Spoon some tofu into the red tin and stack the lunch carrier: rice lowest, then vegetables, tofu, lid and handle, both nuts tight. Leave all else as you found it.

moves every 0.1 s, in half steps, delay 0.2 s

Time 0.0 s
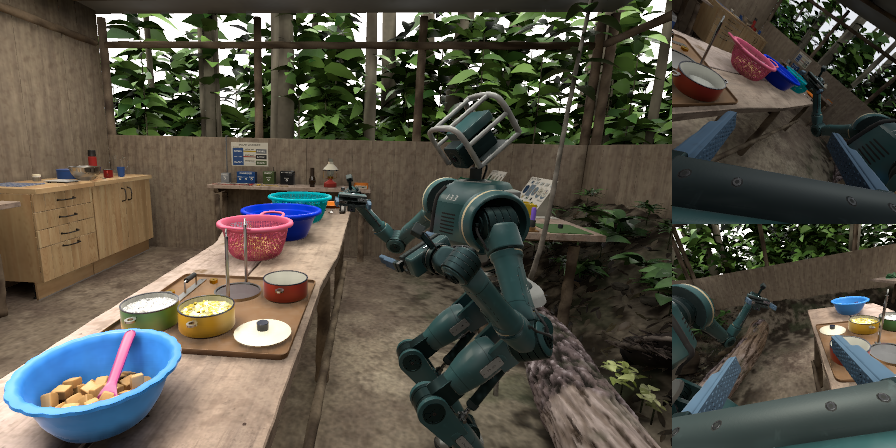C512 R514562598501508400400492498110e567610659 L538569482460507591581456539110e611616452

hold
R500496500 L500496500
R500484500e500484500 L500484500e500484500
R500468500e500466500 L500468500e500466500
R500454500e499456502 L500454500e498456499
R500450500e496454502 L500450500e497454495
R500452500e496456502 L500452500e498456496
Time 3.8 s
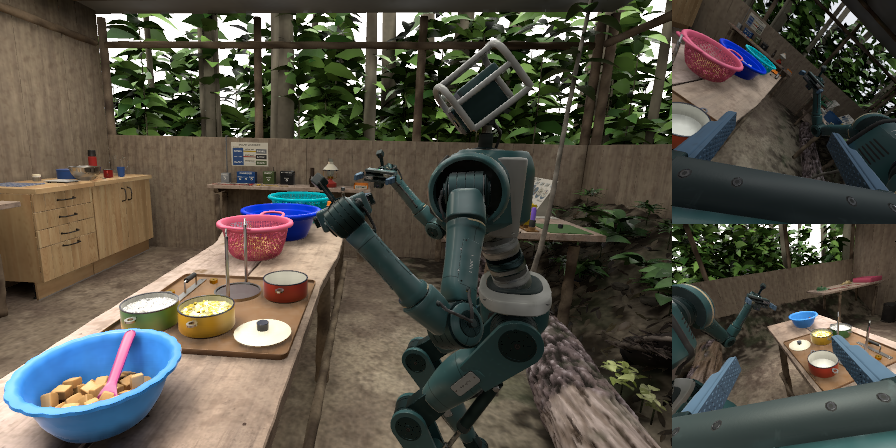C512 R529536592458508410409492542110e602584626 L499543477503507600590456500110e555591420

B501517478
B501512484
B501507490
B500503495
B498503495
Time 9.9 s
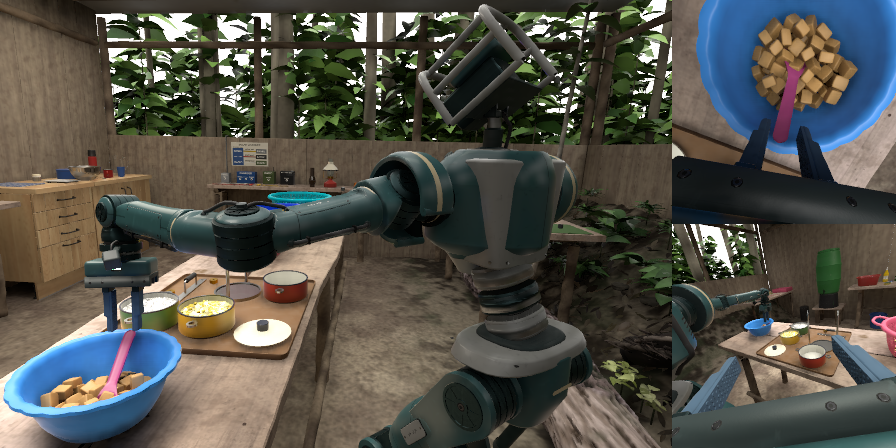C512 R565537556414508450450492586110e644585540 L399593413503599486401501487033e463541384

hold
hold
L501514493500504500500
L502528486500508500500
L502538486500506500500
L499540492
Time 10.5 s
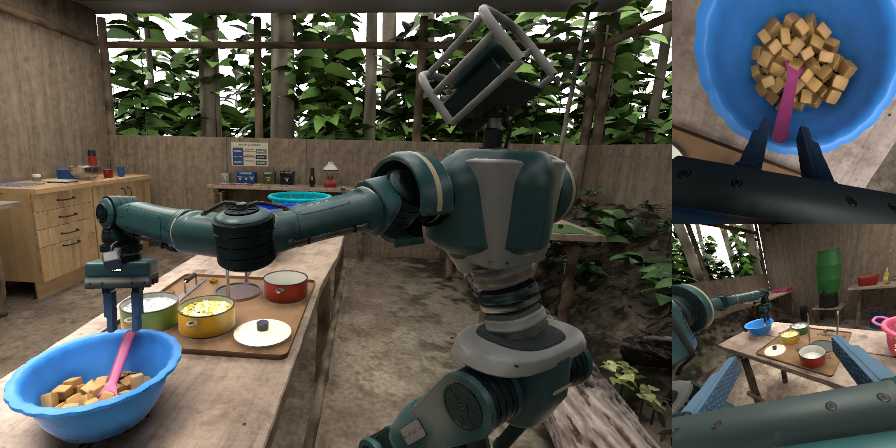C512 R565537556414508450450492586110e644585540 L399594412502599486401501489033e464541384

L500540494
L500536494
L501520496
hold
L500500500
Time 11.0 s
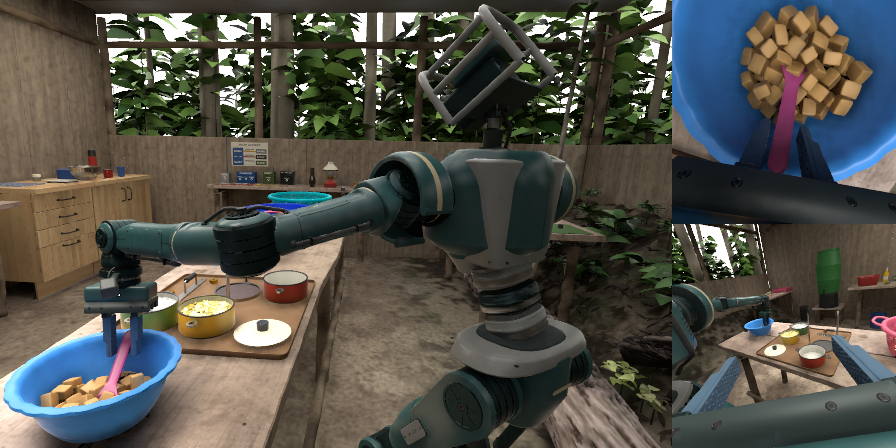C512 R565537556414508450450492586110e644585540 L399605409502599485400501491033e464542383

hold
L500500500500502500468
hold
hold
hold
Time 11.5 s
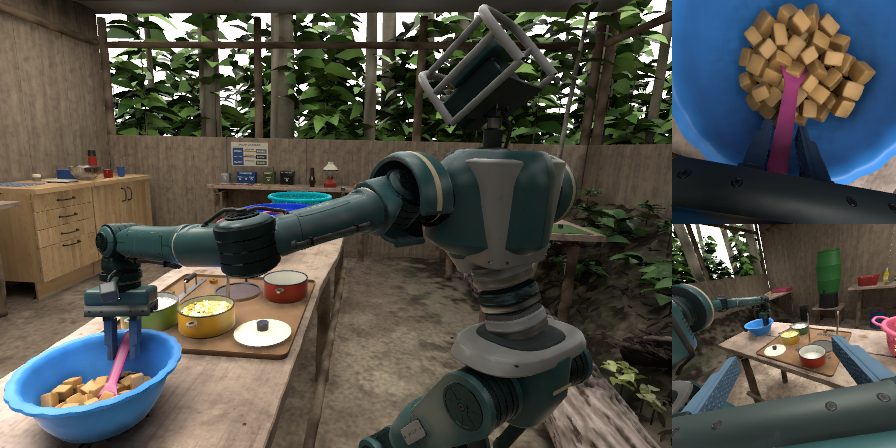C512 R565537556414508450450492586110e644585540 L399605409502599485400500492024e464543383

hold
hold
hold
hold
L500498500494500500500
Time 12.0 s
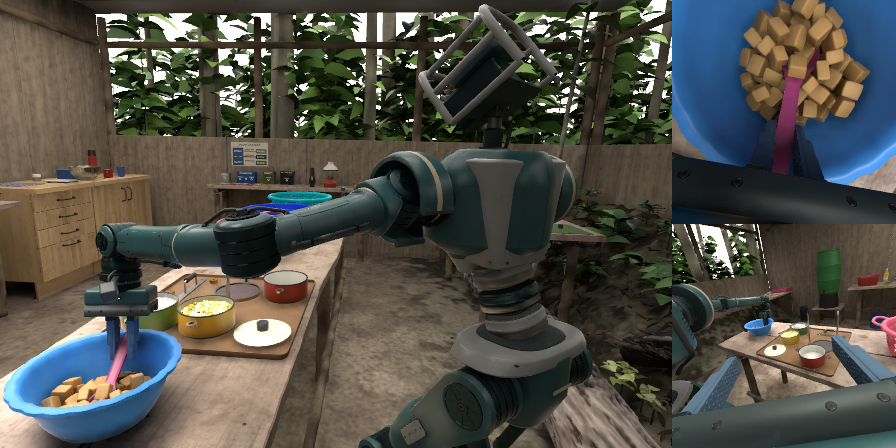C512 R565537556414508450450492586110e644585540 L399605409502599486400500492019e465543383

L501494498488500498500
L501492498486500498500
L500490497486500498500
L501488496486500498500
L501486496486502498500
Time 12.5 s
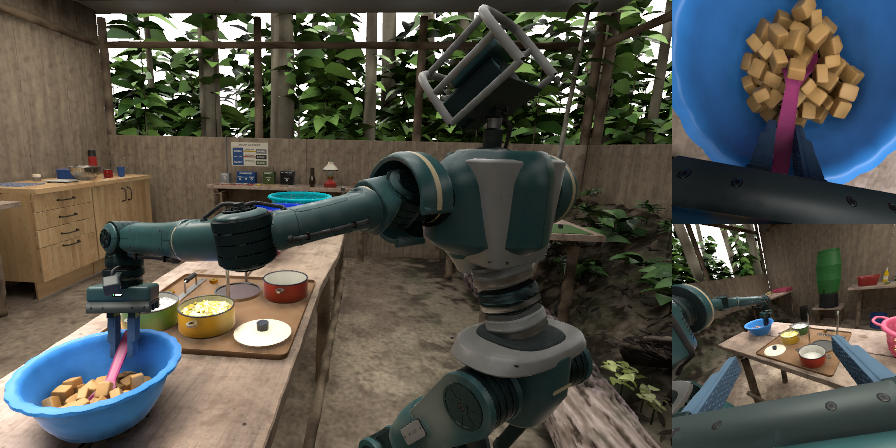C512 R565537556414508450450492586110e644585540 L399604409502597478400501492020e463541384

L501482496486502498500
L500476497486500498500
L500474497487500500500
L501474496490500499500
L500470497493500499500
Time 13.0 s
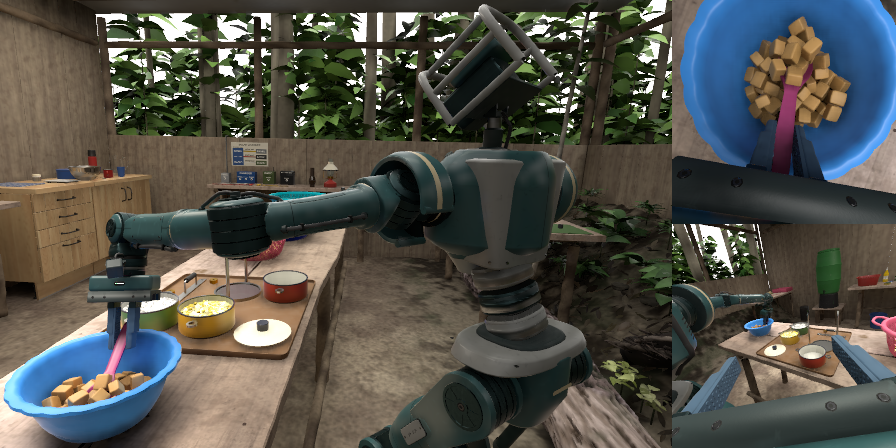C512 R565537556414508450450492586110e644585540 L399599408504594465400501493020e461537387

L498468499
L500466500
L500468500502500501500
L500482500
L500494500
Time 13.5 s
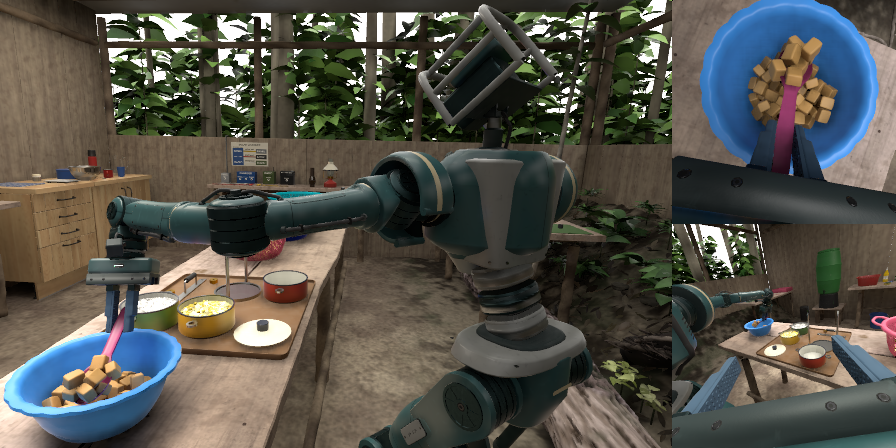C512 R565537556414508450450492586110e644585540 L399590407504592462400501493019e460537388

hold
hold
hold
L503482505500508500500
L510462513499516502500
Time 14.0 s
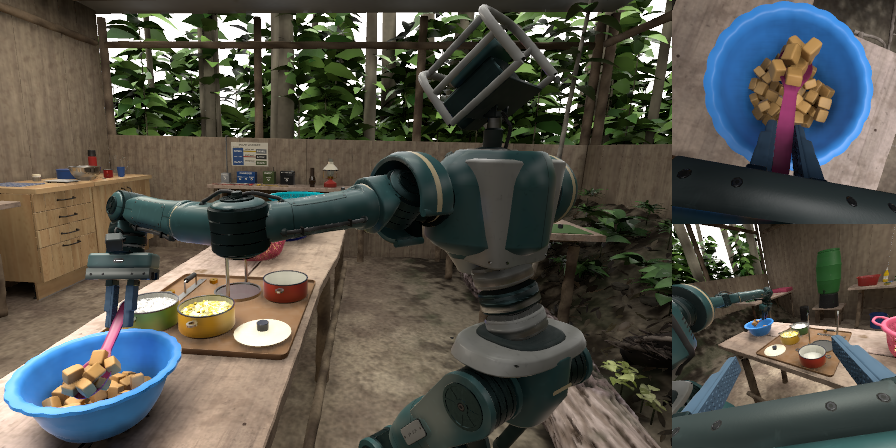C512 R565537556414508450450492586110e644585540 L399589407504592462400501493019e461537388

L518458526499526502500
L524464536499536502500
L530470541499540502500
L533478544499540502500
L534484547500538503500
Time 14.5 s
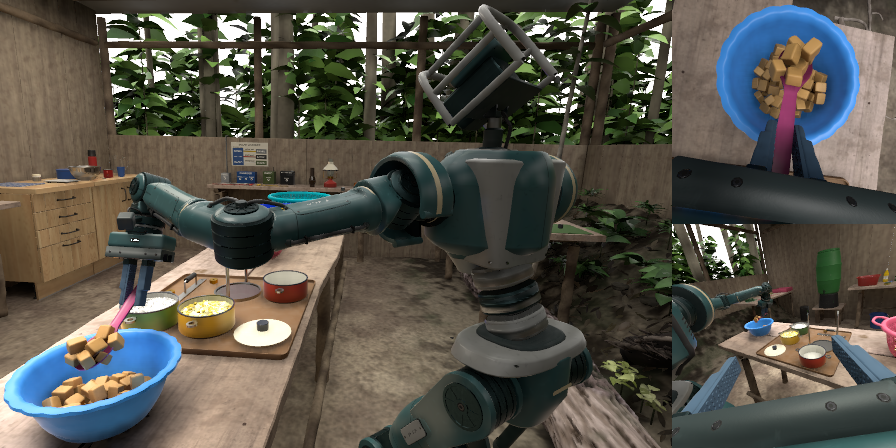C512 R565537556414508450449492586110e644585540 L404580414493592462401499516019e462540385

L535486551500538503500
L535490551499540502500
L537492549500540500500
L537494549500540500500
L537496549500540503500
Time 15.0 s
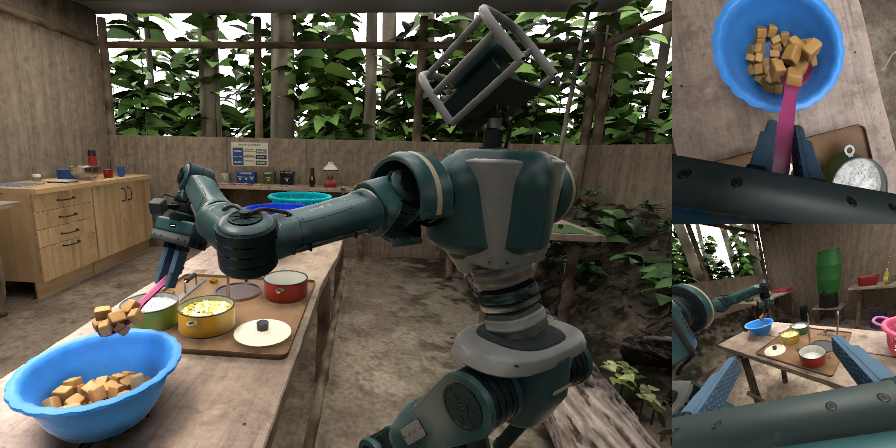C512 R565537556414508450449492586110e644585540 L413576428477592467415497552019e464543383

L535498551500540503500
L534498550500538503500
L534500550500538503500
L537500549499540502500
L537500549499540502500
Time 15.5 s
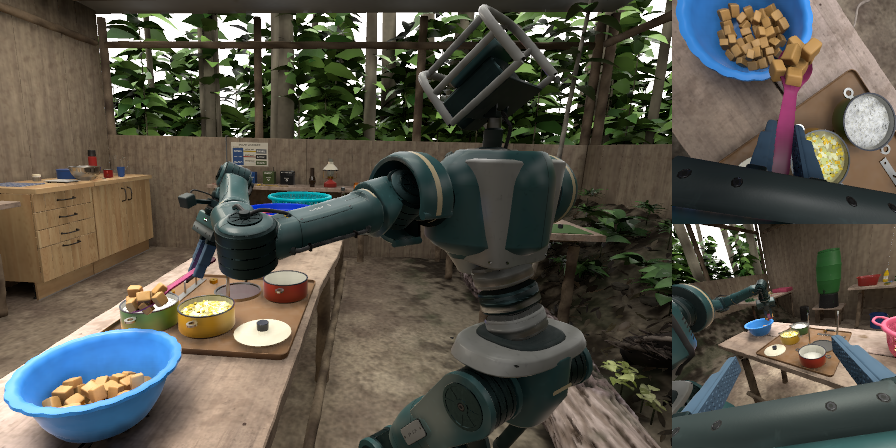C512 R565537556414508450449492586110e644585540 L423575442464591479440495580019e464543383

L537502549500540503500
L537504549502538501500
L537504549502538501500
L537502549500540503500
L538504551500540503500
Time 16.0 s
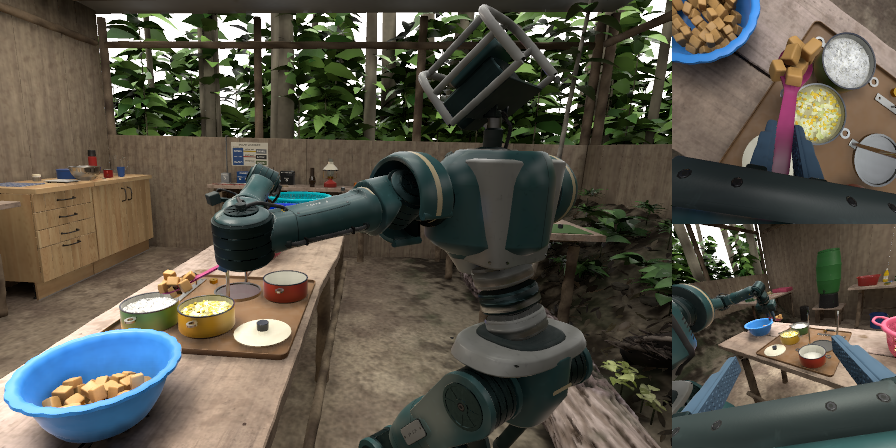C512 R565537556414508450449492586110e644585540 L433576456457590493475495597019e463541385

L538504551500540503500
L538506551500540503500
L538506551500538503500
L538508551500538503500
L537508552502540501500
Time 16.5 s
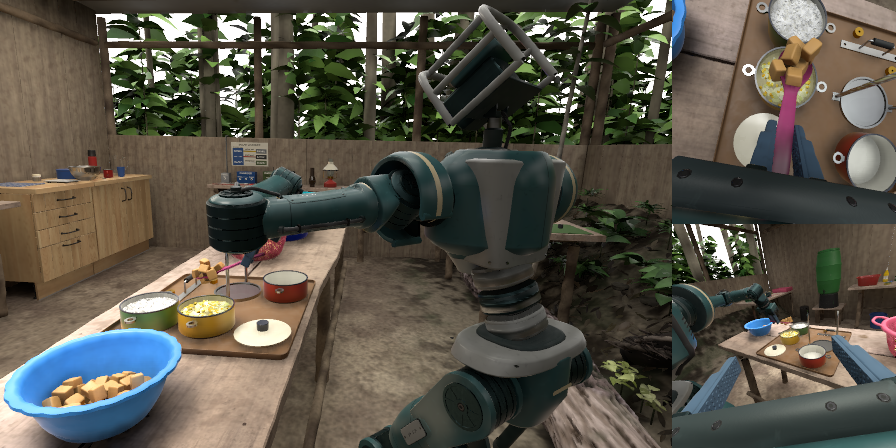C512 R565537556414508450450492586110e644585540 L443577470455589510513495599019e459536389

L537508552500540500500
L537510555500540503500
L537512555500540503500
L541512553500540503500
L544512550502538501500
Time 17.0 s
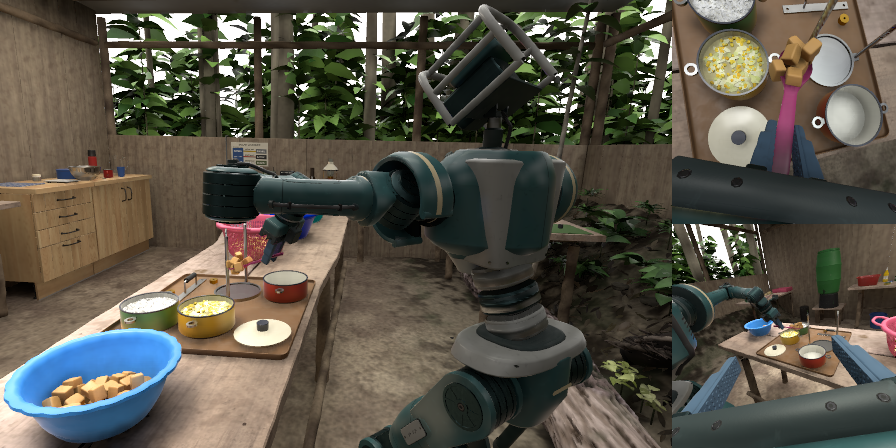C512 R565537556414508450450492586110e644585540 L453580485460588526549497587019e455526397

L544514547502538501500
L546516544500540503500
L546520544500540503500e494466550
L542522541502538501500e499470551
L531524532502528501500e498480540
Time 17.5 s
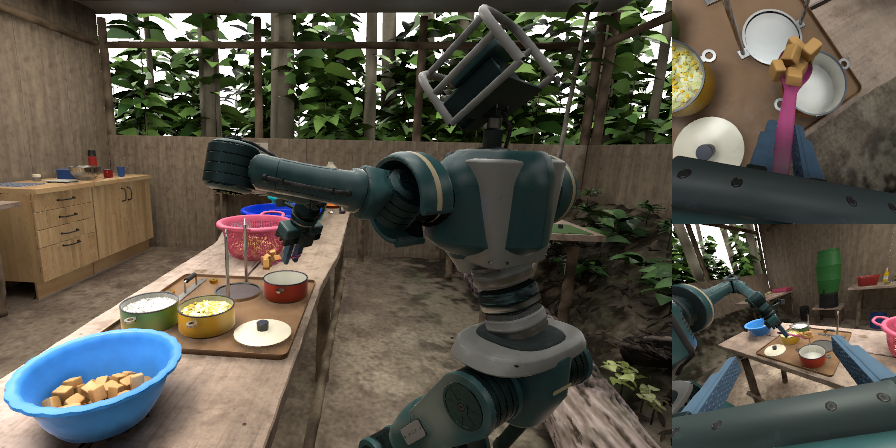C512 R565537556414508450450492586110e644585540 L466584499470587539578499562019e452517410

L519524521502518501500e498486533
L509514511500510500500e500490518
L502502504
hold
hold
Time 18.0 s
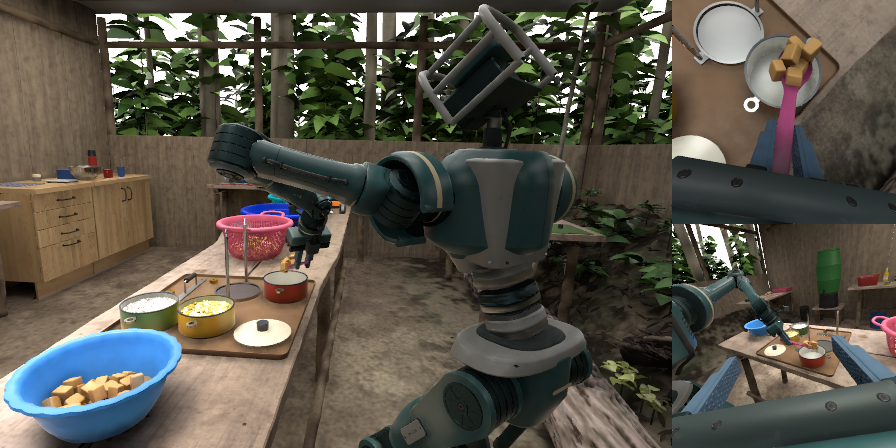C512 R565537556414508450450492586110e644584540 L472589506478587544589500545019e452511421

L496508507493496489500
L494514513485492477500
L493516518482490472500
L496512517483488467500e506478536
L500504516493478462500e502490513
L501494514502466457500e498508487
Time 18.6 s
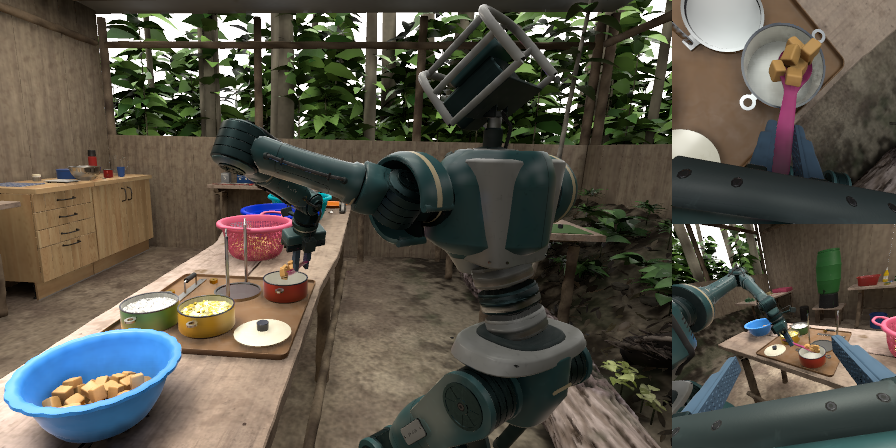C512 R565537556414508450450492586110e644584540 L471592508489593535586491550019e452508426

L502490510508460454500e496514473
L502488510509460452500
L502488510510460454500e496526465
L501488508510460454500e497524466
L499488507510460454500e499524467
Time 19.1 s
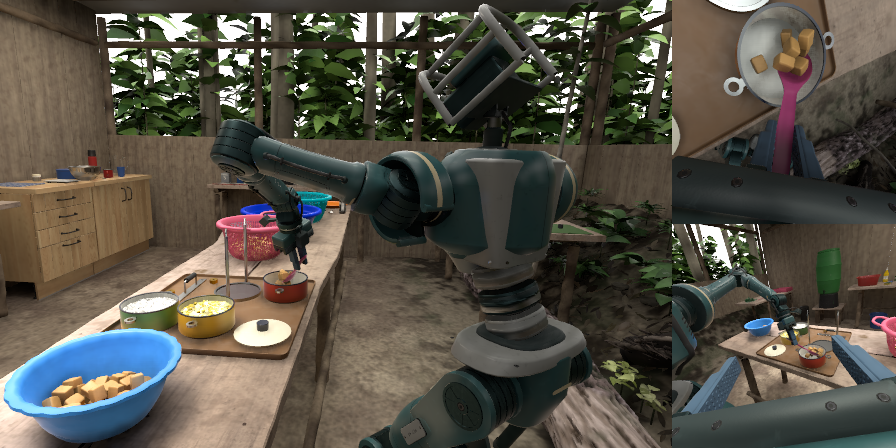C512 R565536556414508450450492586110e644584540 L471591512518591537557459571019e452510423

L498490506509458452500e500522466
L496488507509458452500e500526469
L495490506508460454500e502524467
L493492505508464457500e502526473
L493492505507468464500e502524476
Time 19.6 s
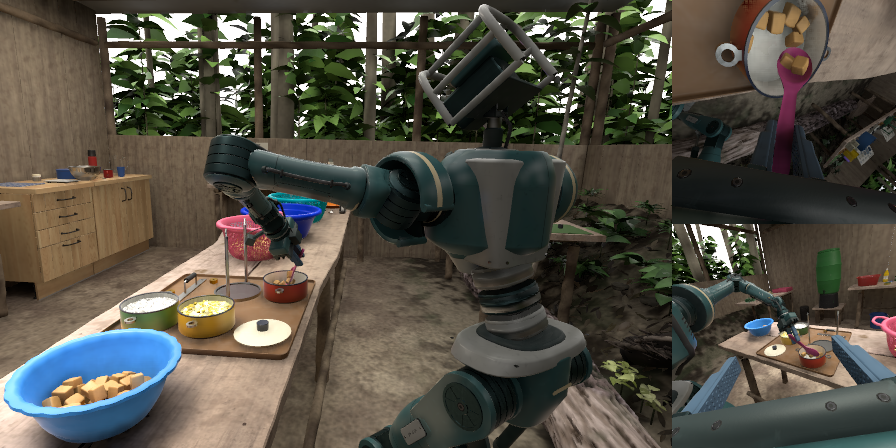C512 R565536556414508450449492586110e644584540 L471588514537573557503437578019e452517414

L495494503504482480500e502512486
L500498500501494493500
hold
hold
hold
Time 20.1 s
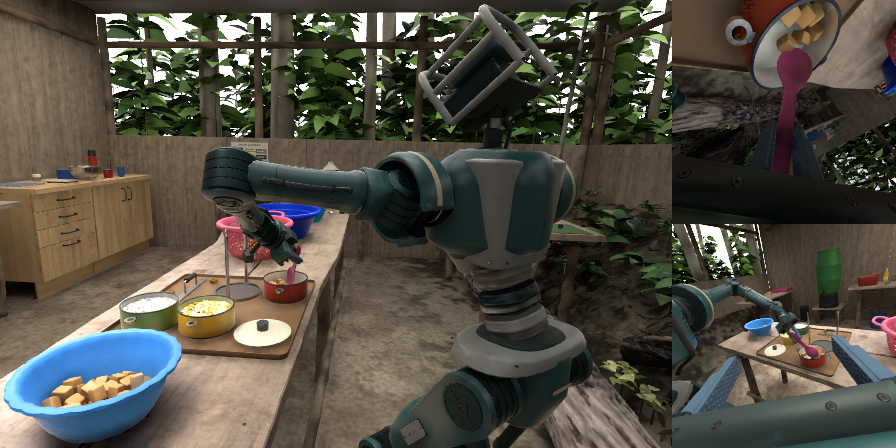C512 R565537556414508450450492586110e644585540 L470586515541559570469437571019e452521409

hold
hold
hold
hold
hold
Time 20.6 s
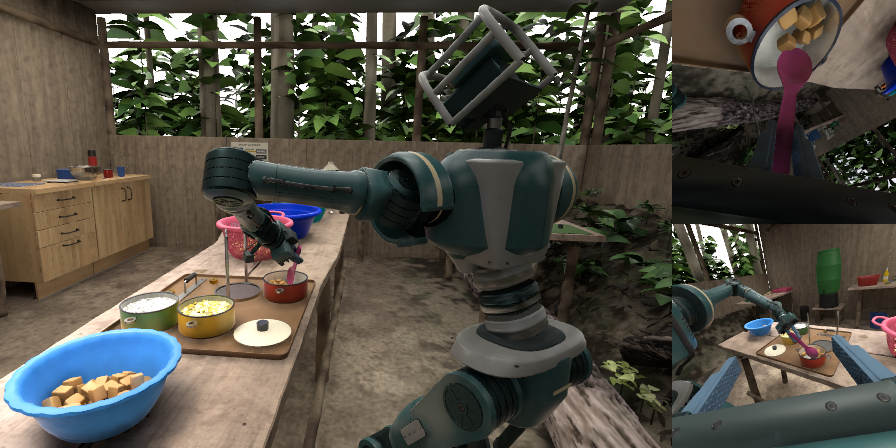C512 R565537556414508450450492586110e644585540 L470586515541559570469437571019e452521409

L503484497499510510500
L505466494500522521500
L506454492501528527500
L505452491500528528500
L497454485496518523500
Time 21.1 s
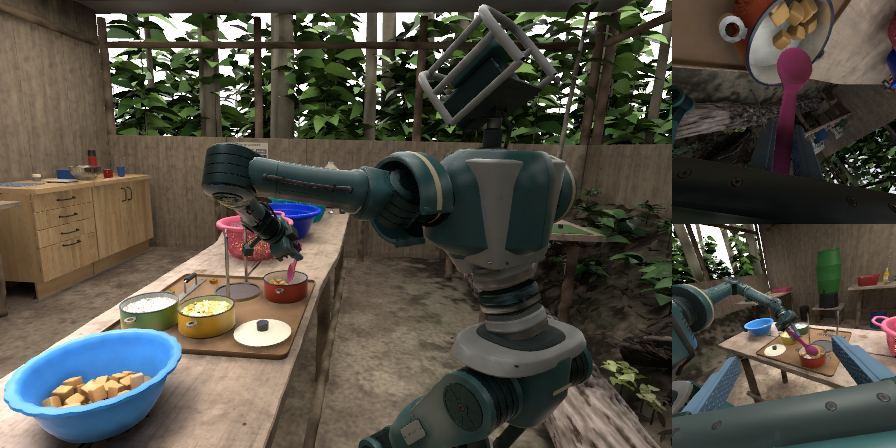C512 R565537556414508450450492586110e644585540 L470583514541562566480435573019e452518409

L485460474490504515500
L468468454481486510500e513504456
L454476437475472508500e516524440
L449484433474470506500e515534445
L455490441476472506500e515516460
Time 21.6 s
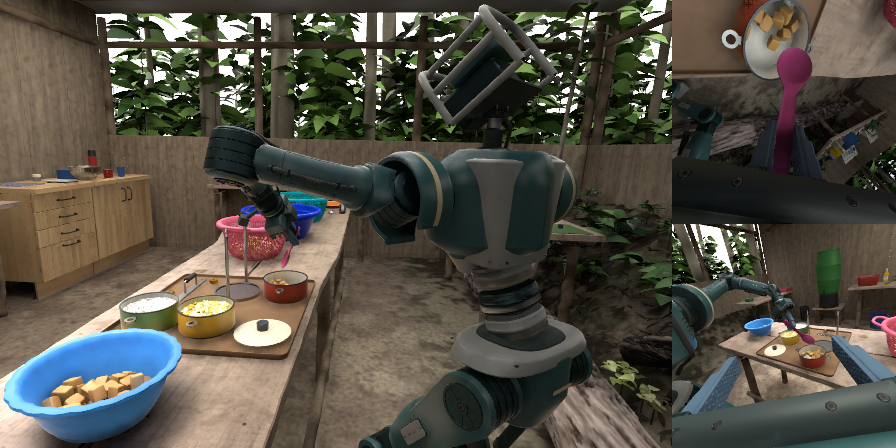C512 R565537556414508450449492586110e644584540 L467571507534575557498440580019e455513403

L457494445476472506500e519476471
L449496433472470508500e528438476
L436498412467462508500
L426498398463454510500
L425498394460450510500
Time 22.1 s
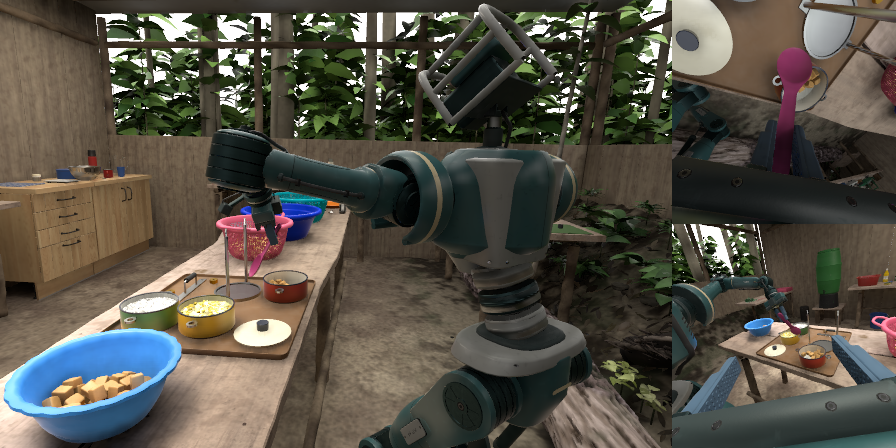C512 R565536556414508450450492586110e644584540 L453568489514588545477459588019e461511392

L423502393457450511500
L424506391457452511500
L426510390458452512500
L427512391458450512500
L429516392458450512500
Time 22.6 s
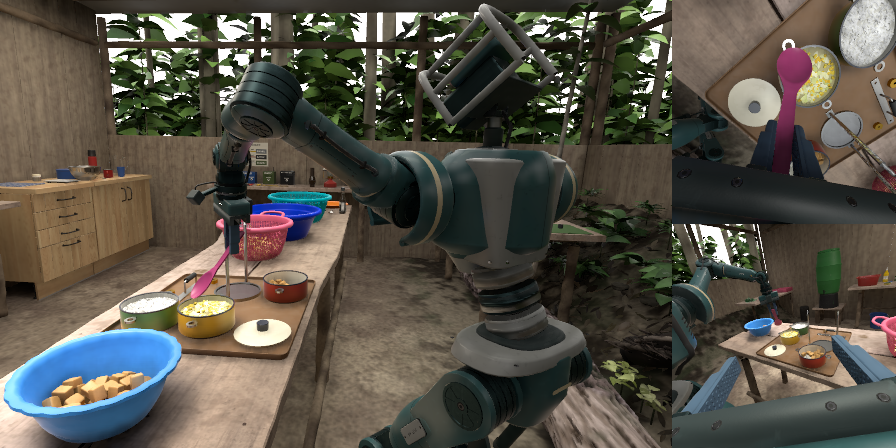C512 R565537556414508450450492586110e644584540 L433567460492599510440487579019e471491391

L429520392457450511500
L433526393457452511500
L435534395458452512500
L438544400461454512500
L446556409463456510500
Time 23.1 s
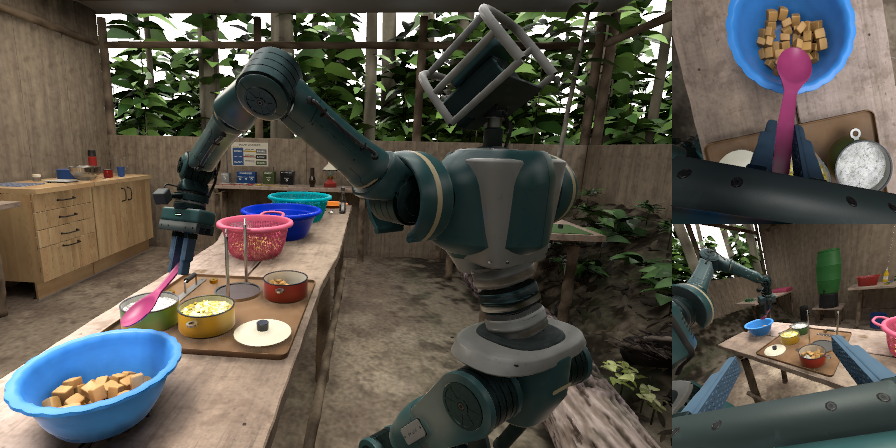C512 R565536556414508450450492586110e644584540 L414572430487593466410503543019e469485403

L455566423463458510500
L467574440467464508500
L480572459476472506500
L491562477485482506500
L498544487492490504500
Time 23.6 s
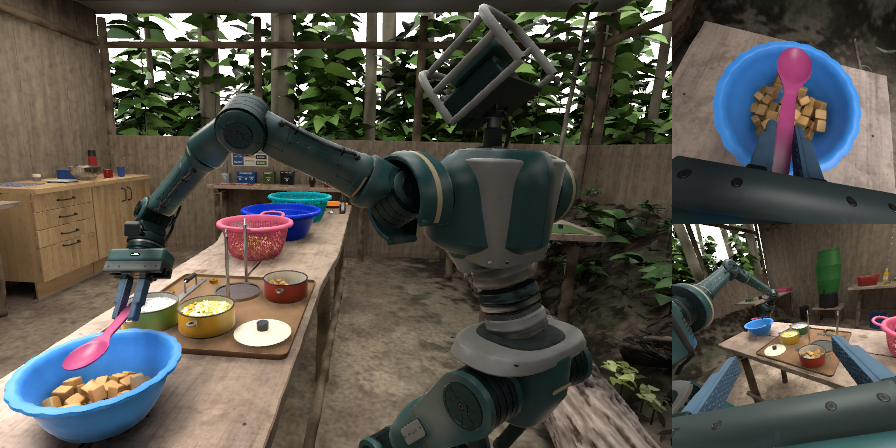C512 R565537556414508450450492586110e644584540 L400587407500575434400502502019e455502419

L501522496
hold
hold
hold
L498512499497500500500
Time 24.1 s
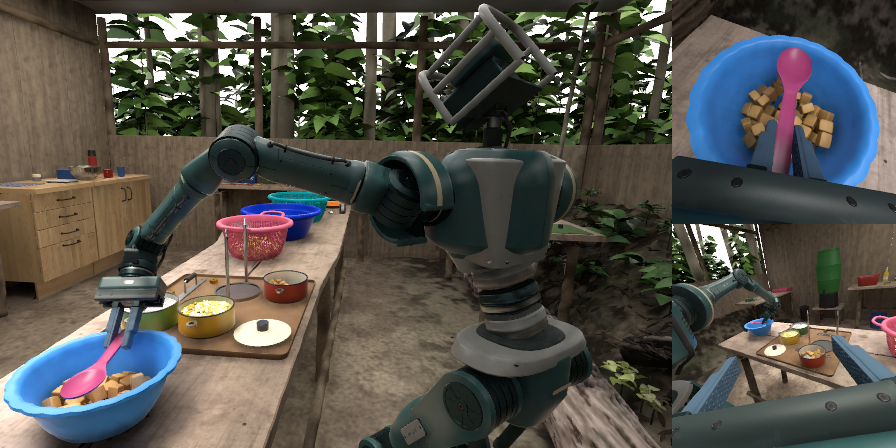C512 R565537556414508450450492586110e644584540 L399596404505570429400500493019e452511423

L498524499496500502500
L498526499496500502500
L498522499497500500500
L498518499
L499514502
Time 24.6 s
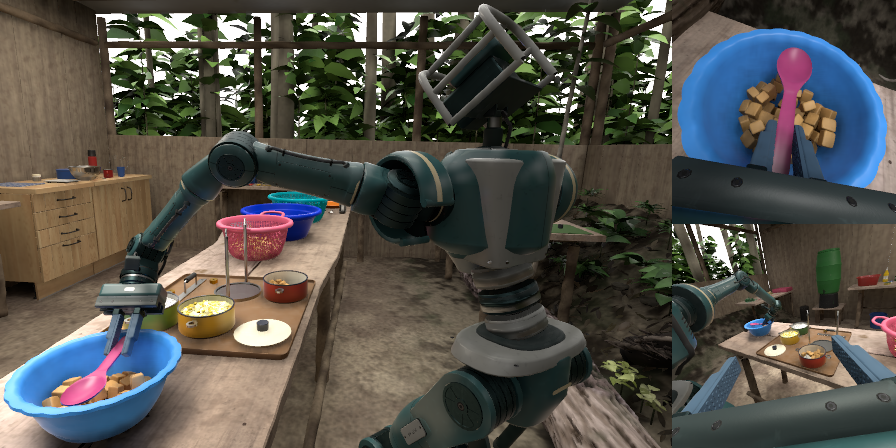C512 R565537556414508450450492586110e644584540 L399600404504568427400499493019e451514426

hold
hold
L500500500
hold
L500500500500500500512
hold
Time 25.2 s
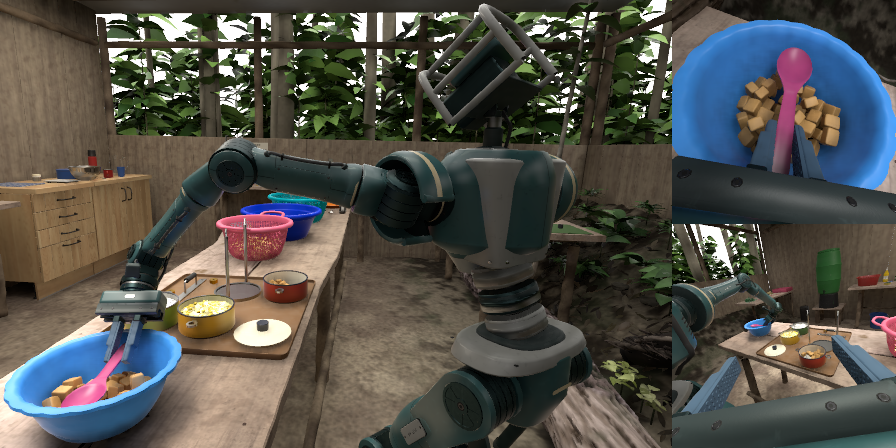C512 R565537556414508450450492586110e644584540 L398603404504568427400499493019e450517427

hold
hold
hold
hold
hold
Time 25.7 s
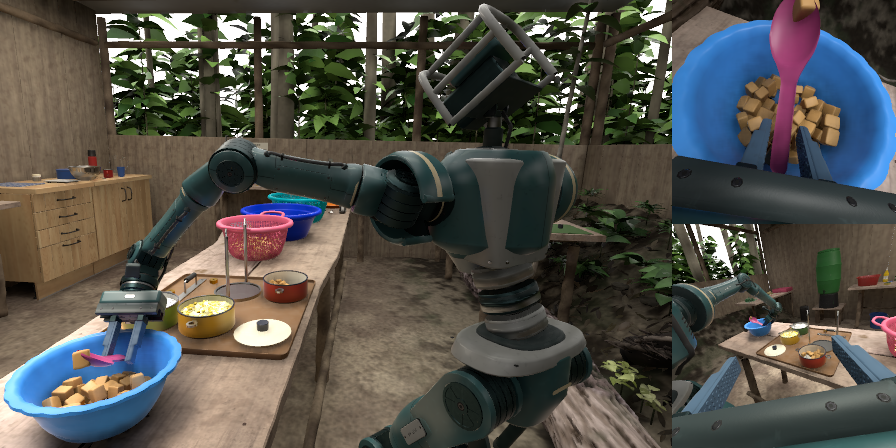C512 R565537556414508450450492586110e644584540 L398603404504568427400499493031e450517427

hold
hold
hold
hold
hold
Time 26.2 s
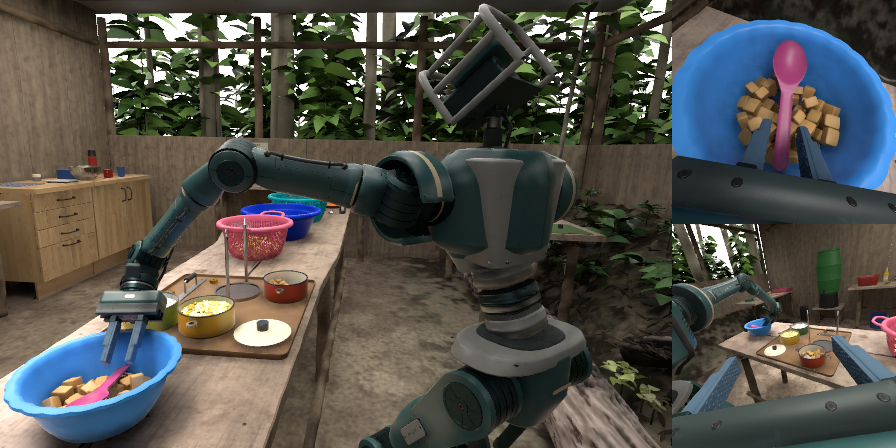C512 R565537556414508450450492586110e644584540 L398603404504568427400499493031e450517427

hold
hold
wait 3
L500484503
L500466506
L499450507
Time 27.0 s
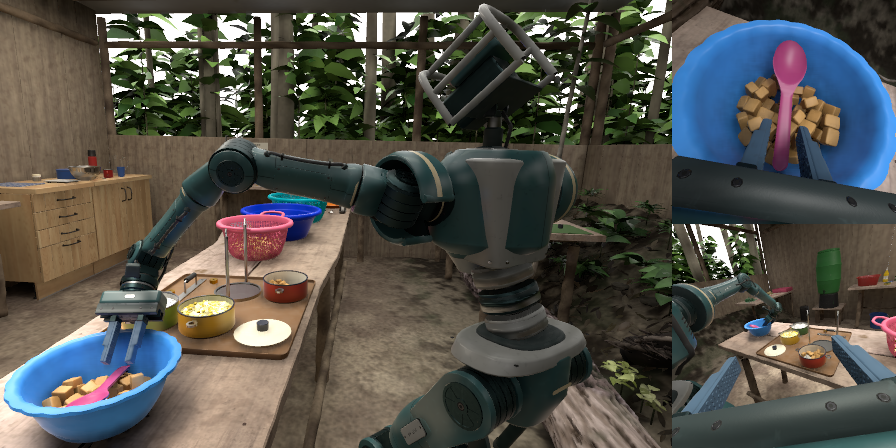C512 R565537556414508450450492586110e644584540 L398603404505568427400499493031e450517427

L499442507
L499450504
L500464500
L500480500
hold
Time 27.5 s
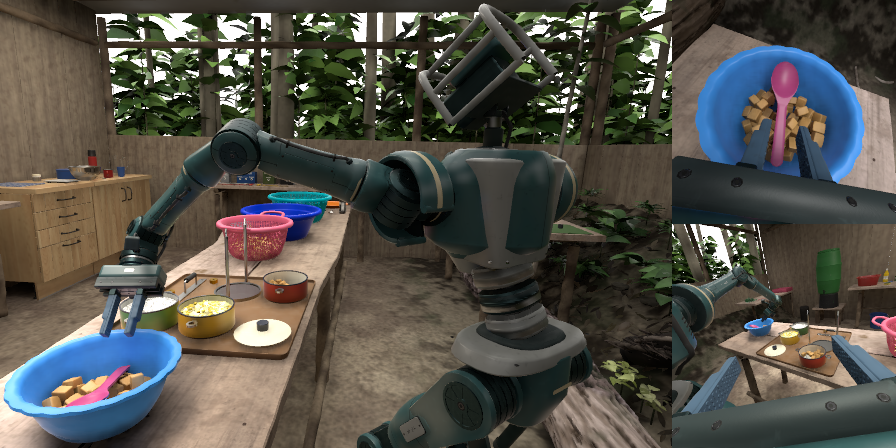C512 R565537556414508450449492586110e644584540 L398590405504568427400498493031e452508425

hold
hold
B500500499
B500504490
B499512475
B498521459
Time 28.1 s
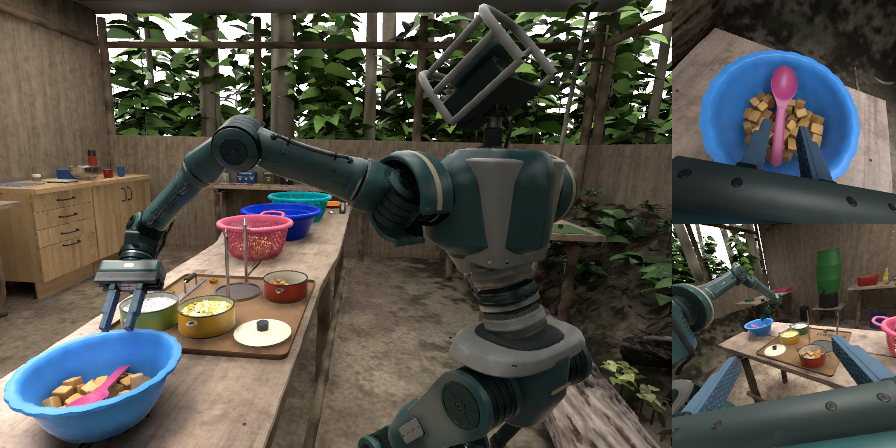C512 R565537556414508450450492586110e644584540 L398588406504568427400499493031e453507424

B497527448
B497529442
B498527444
L500500500 B499523453
B499516467
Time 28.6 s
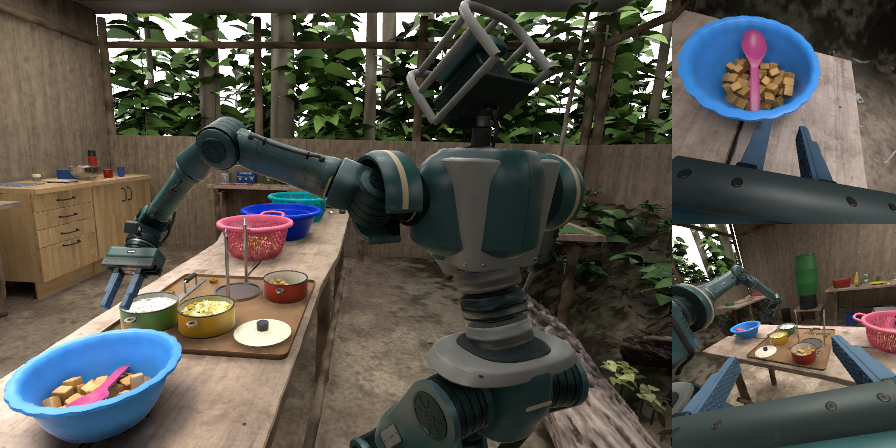C512 R574536550406508467466492594110e649584523 L383588432491568427401499511031e441507439

B499507484
hold
hold
hold
hold
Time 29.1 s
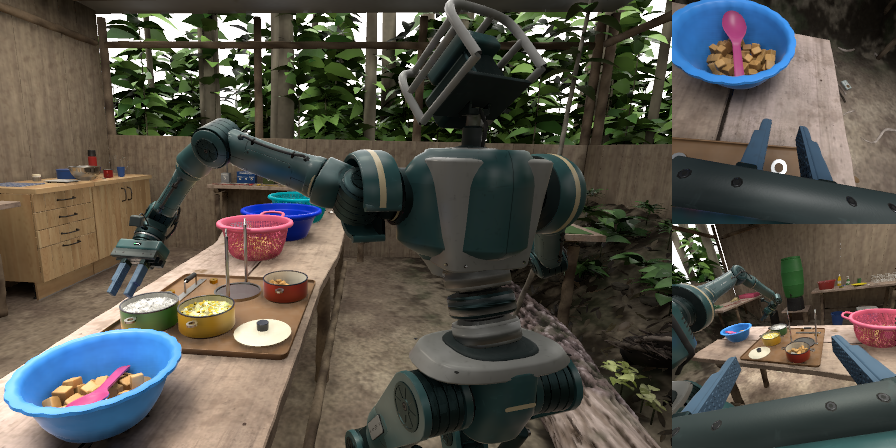C512 R578537548404508474474492596110e650584511 L378588446485568428402499519031e435507450

hold
L499502507501510496540
L498504514503524490540
L498504521506538481540
L497504529507550477540
L496508533508558472540
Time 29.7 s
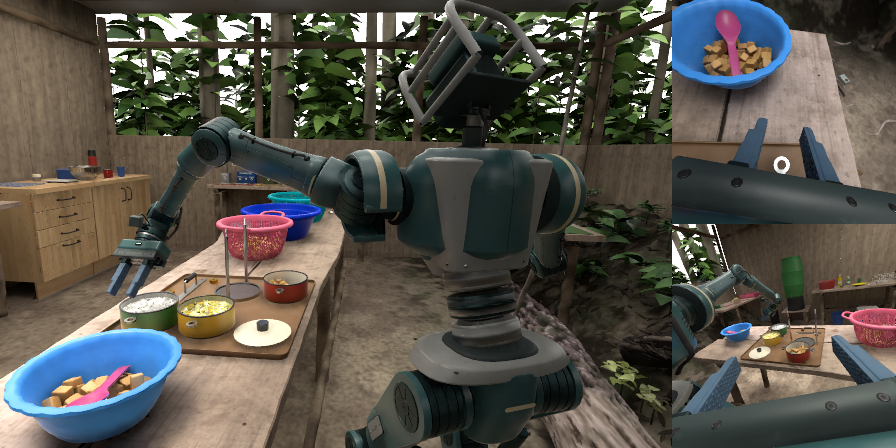C512 R578537548404508474474492596110e650584511 L378589447482569430404502527045e436506449

L496510536509560471500
L497510534509560471500
L499508536509560471500
L499508536509562471500
L500510534508562472500
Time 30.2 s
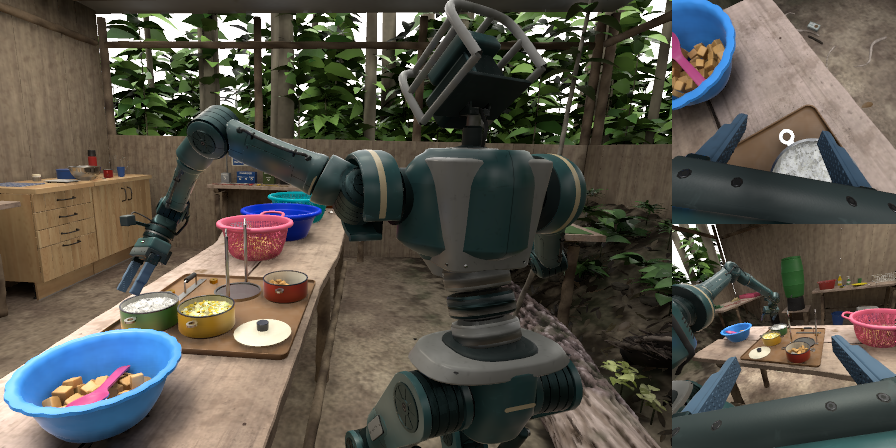C512 R578537548404508474474492596110e650584511 L377590456468580449435520573090e436502441

L501510535508560472500
L501510535509560471500
L503510534509562471500
L503510534509562471500
L504512535509560471500
